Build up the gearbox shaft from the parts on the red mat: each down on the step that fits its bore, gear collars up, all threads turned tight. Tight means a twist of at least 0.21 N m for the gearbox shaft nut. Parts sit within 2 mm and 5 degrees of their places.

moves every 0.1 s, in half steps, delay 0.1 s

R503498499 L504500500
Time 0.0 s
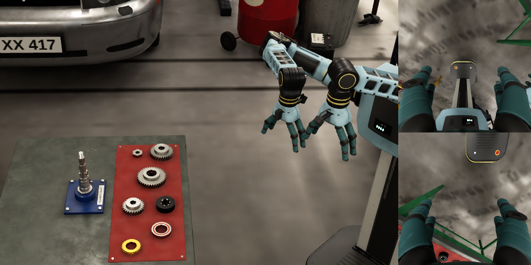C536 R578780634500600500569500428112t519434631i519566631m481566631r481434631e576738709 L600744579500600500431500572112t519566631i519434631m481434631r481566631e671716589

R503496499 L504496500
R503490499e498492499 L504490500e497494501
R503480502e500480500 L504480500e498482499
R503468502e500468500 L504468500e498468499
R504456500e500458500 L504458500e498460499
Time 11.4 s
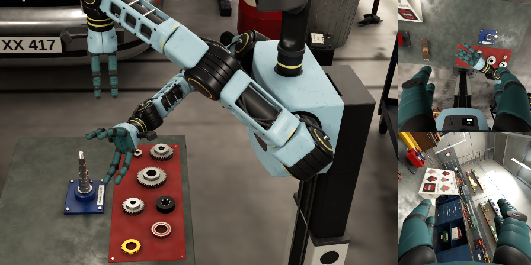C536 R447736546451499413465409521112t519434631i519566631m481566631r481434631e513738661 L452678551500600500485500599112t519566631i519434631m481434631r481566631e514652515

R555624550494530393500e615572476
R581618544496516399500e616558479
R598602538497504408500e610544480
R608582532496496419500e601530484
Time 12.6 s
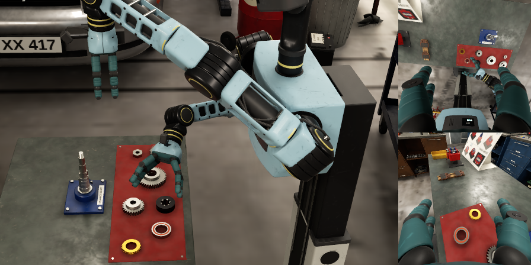C536 R480772562474550417404499529112t519434631i519566631m481566631r481434631e554754655 L452678551500600500485500599112t519566631i519434631m481434631r481566631e514652516

hold
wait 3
R504498498
R505498496
hold
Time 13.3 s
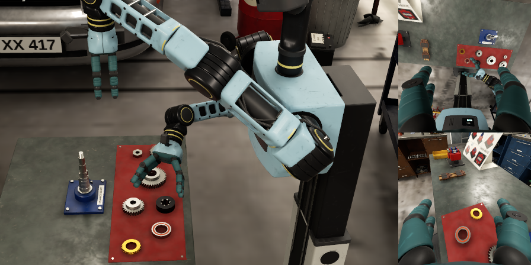C536 R481772562475550417404500529112t519434631i519566631m481566631r481434631e555754655 L452678551500600500485500599112t519566631i519434631m481434631r481566631e514652516

R504498498
hold
hold
R504520498t500512500i500488500m500488500r500512500
R505542499
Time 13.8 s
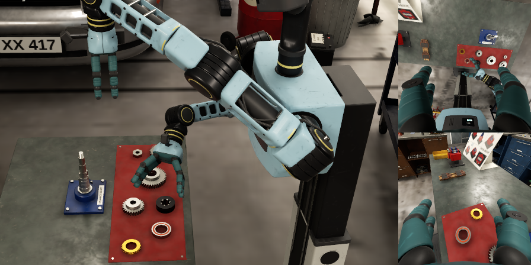C536 R481772562475550417404500529112t519434631i519566631m481566631r481434631e555754655 L452678551500600500485500599112t519566631i519434631m481434631r481566631e514652516

R506570497t500511500i500489500m500489500r500511500
R507586495t500510499i500490499m500490499r500510499
R507594495t500511500i500489500m500489500r500511500
R507594495t500511500i500489500m500489500r500511500
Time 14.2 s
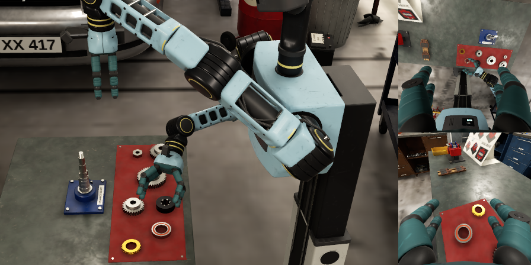C536 R482783562475550417404500529086t519449631i519552631m481552631r481448631e556754654 L452678551500600500485500599112t519566631i519434631m481434631r481566631e514652516

R506580497t500501500i500499500m500499500r500501500
R506562497t500507500i500489500m500489500r500511500
R505538499t500504500i500496500m500496500r500504500
Rt500504500
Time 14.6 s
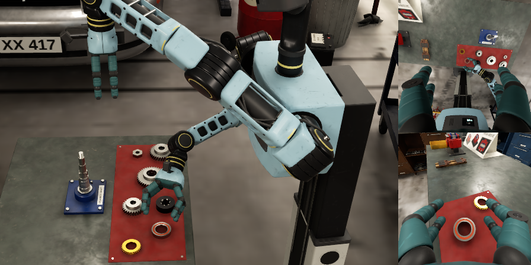C536 R482796561475550417404500529069t519457631i519543632m481543632r481457631e557755652 L452678550500600500485500599112t519566631i519434631m481434631r481566631e514652516

Rt500506499i500493499m500493499r500507499
Rt500500499i500499500m500499500r500501500
Rt500499500
hold
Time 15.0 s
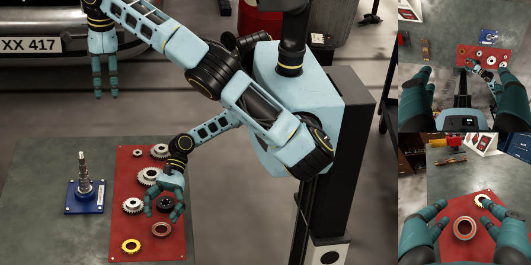C536 R483798561475550417404500529060t519462630i519538631m481538631r481462631e557756652 L452678551500600500485500599112t519566631i519434631m481434631r481566631e514652516

R501510498i500502500m500502500
R501530498
R503548499
R503556499
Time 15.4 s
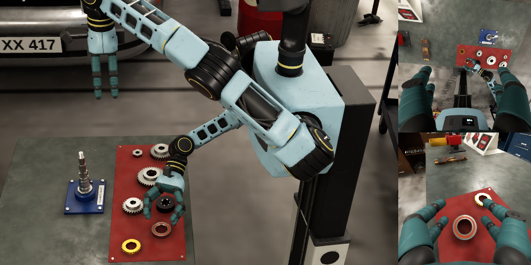C536 R483801561475550417404500529064t519460631i519540631m481540631r481461631e557756651 L452678550500600500485500599112t519566631i519434631m481434631r481566631e514652516

R503552499
R503542499
R503528499
hold
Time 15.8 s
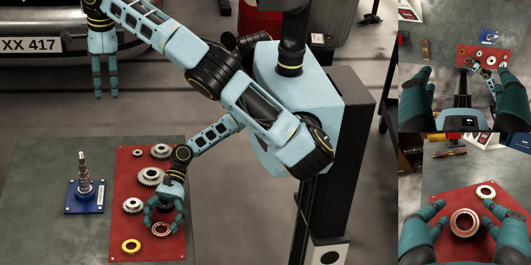C536 R483809561475550417404500529064t519460631i519540631m481540631r481461631e556757649 L452678550500600500485500599112t519566631i519434631m481434631r481566631e514652516

hold
hold
Rt500512500i500488500m500488500r500511500
hold
Rt500504500i500497500m500497500r500503500
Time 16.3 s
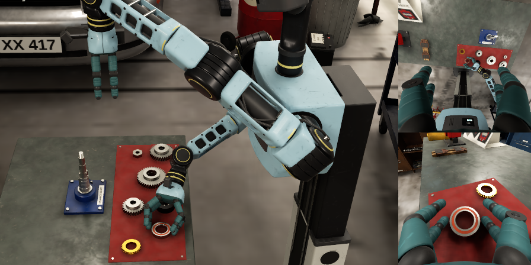C536 R483810561475550417404500529061t519461631i519539631m481539631r481462632e556757648 L452678550500600500485500599112t519566631i519434631m481434631r481566631e514652516

Rt500503499i500493498m500491498r500509498
Rt500509497i500483495m500478495r500522495
Rt500519494i500470490m500467489r500534489
Rt500518495i500473490m500465488r500535488
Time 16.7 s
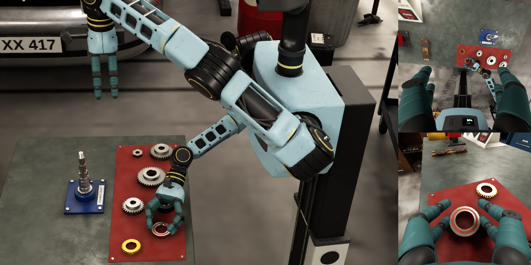C536 R483810561475550417404500529041t519471630i519528630m481534631r481466631e556757648 L452678550500600500485500599112t519566631i519434631m481434631r481566631e514652516

Rt500507498i500487496m500470491r500530491
Rt500488505i500519507m500493500r500506500
Rm500492500r500507500
R501494498m500491500r500508500
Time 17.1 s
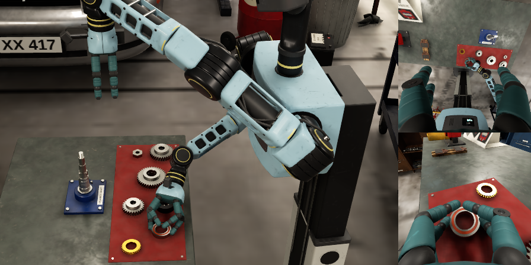C536 R483810561475550417404500529008t519483627i519507624m481534631r481466631e556757648 L452678550500600500485500599112t519566631i519434631m481434631r481566631e514652516

R501492498t500496501i500510502m500489499r500510499
R501486498m500488499r500512499
R503480499m500487499r500513499
R503480499m500486498r500514498
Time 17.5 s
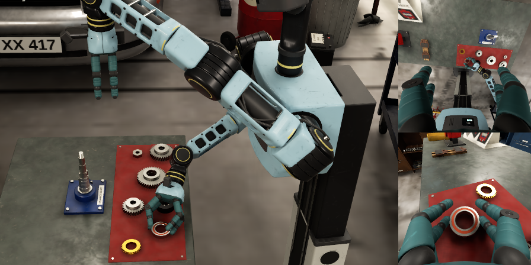C536 R483809561475550417404500529039t519472631i519527631m481534632r481465632e556757649 L452678550500600500485500599112t519566631i519434631m481434631r481566631e514652516

R503486499m500485498r500515498
Rm500483497r500516497
R501496498m500482497r500518497
Rm500481496r500519496
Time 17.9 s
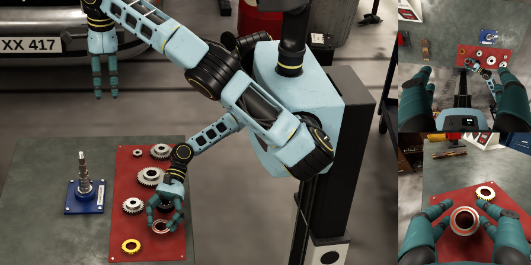C536 R483807561475550417404500529039t519472631i519528631m481534632r481466632e556757650 L452678551500600500485500599112t519566631i519434631m481434631r481566631e514652516

Rm500480496r500520496
Rm500479495r500521495
R503494499m500478495r500522495
R500470500m500477494r500523494
R495444504m500476494r500524494
R473422515
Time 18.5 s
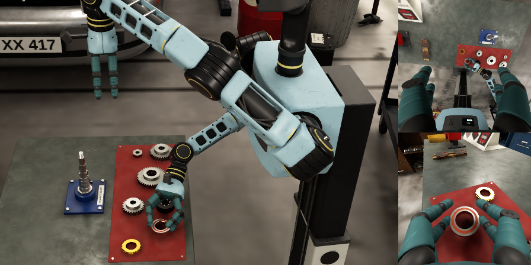C536 R482806561475550417404500529039t519472631i519528631m481534632r481466632e556757650 L452678550500600500485500599112t519566631i519434631m481434631r481566631e514652516

R451412529m500474493r500525493
R428412542r500526493
R414416550m500473492r500527492
R407418553m500472492r500528492
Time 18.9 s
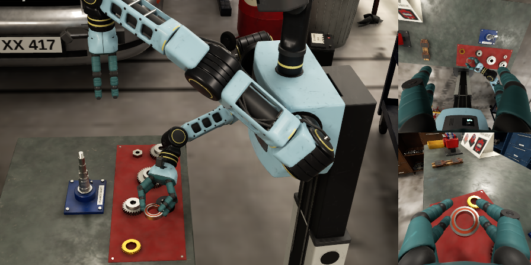C536 R476792566475550417404500529039t519472631i519528631m481534632r481466632e552755654 L452678550500600500485500599112t519566631i519434631m481434631r481566631e514652516

R404420556m500471491r500529491
R405420557500500500500m500470491r500530491
R405420557m500469490r500531490
R405420557m500468490
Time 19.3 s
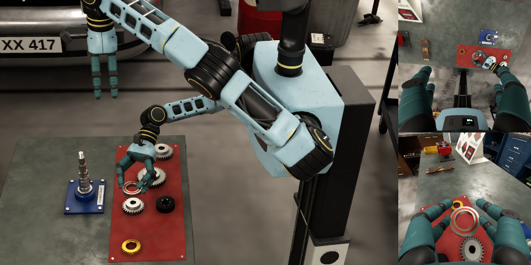C536 R459779575475550417404500529039t519472631i519528631m481534632r481467632e540752657 L452678551500600500485500599112t519566631i519434631m481434631r481566631e514652516

R405420554m500467489r500532489
R406422555m500466488r500533489
R407428553r500534488
R413440552m500465487
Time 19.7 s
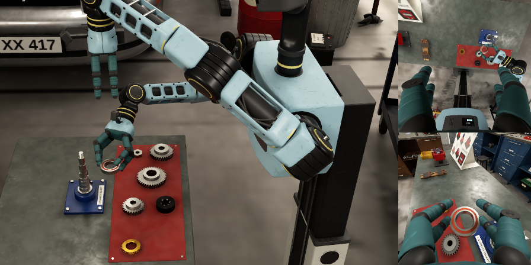C536 R443766585476550417404501529039t519472631i519528631m481534632r481467632e527748658 L452678551500600500485500599112t519566631i519434631m481434631r481566631e514652516

R417454549m500464486r500535487
R423472546m500463486r500536487
R433490540r500537486
R452514528m500462486r500538486
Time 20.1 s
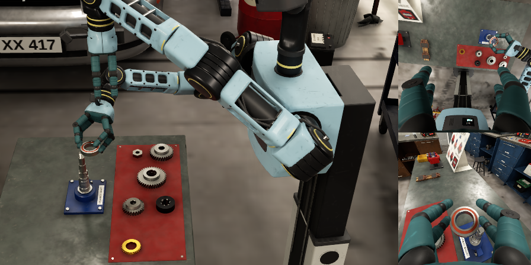C536 R428758594476550417404501528039t519472631i519528631m481533631r481467632e516744656 L452678551500600500485500599112t519566631i519434631m481434631r481566631e514652515

R472530516m500462485r500538485
R490526506m500461485r500539485
R500514500
Rm500460485r500540485
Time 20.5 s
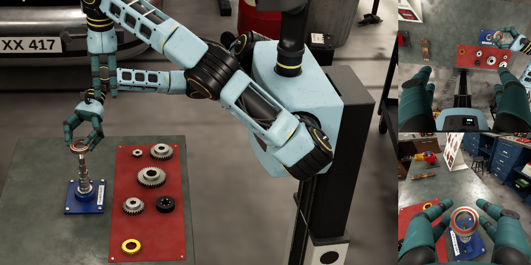C536 R421762597476550417404501528039t519472631i519528631m481533632r481467632e511742654 L452678551500600500485500599112t519566631i519434631m481434631r481566631e514652515

Rm500459484r500541484
hold
Rm500458484r500542484
R503508499m500458483r500542483
R503526499m500457483r500543483
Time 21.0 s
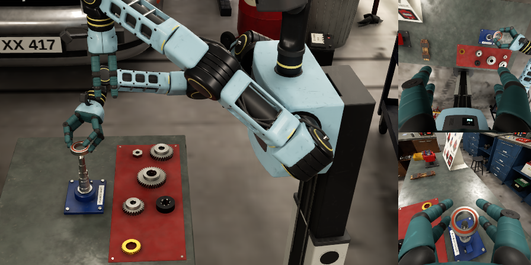C536 R421762597475550417404500529039t519472631i519528631m481533632r481467632e511742653 L452678551500600500485500599112t519566631i519434631m481434631r481566631e514652515

R503550499
R503566499
R504578498
R504582498
